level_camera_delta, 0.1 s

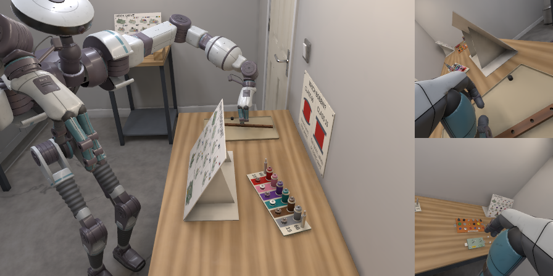R -295 374 576, 1 100 0, 77 0 -64, 119, tips 21 -14 152, 30 130 154, 6 130 155. L 142 792 1396, -1 100 -6, 16 6 99, 7, tips 24 -38 133, 26 -78 136, 9 -54 93. Base. Camera 1643, -2 53 85, 100 4 0

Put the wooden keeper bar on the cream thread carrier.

R500500500500500500500i500500500m500500500 L495514533501500501501t500500500i499500500m500500500 B500500500
